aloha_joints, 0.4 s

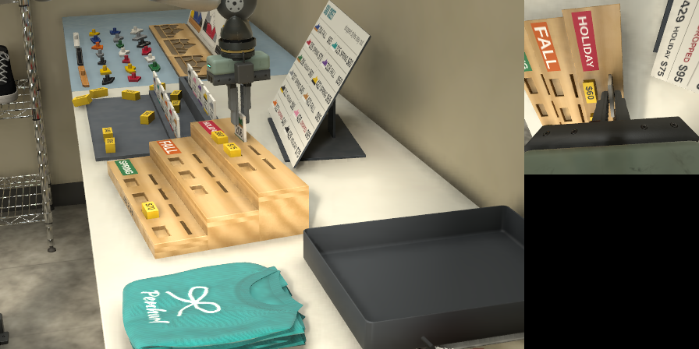R joints 30 74 28 33 -27 77 -112, 714 -284 127, 0 0 -100, 99 12 0, 10. Torso joints 577. Base. Camera 402 -1855 612, 20 91 -35, 97 -23 -2
[0.528, 1.291, 0.481, 0.574, -0.474, 1.336, -1.953, 0.09, 0.577, 0.000, 0.000, 0.000]

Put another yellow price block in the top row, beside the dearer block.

[0.541, 1.218, 0.536, 0.740, -0.503, 1.285, -1.811, 0.30, 0.577, 0.000, 0.000, 0.000]
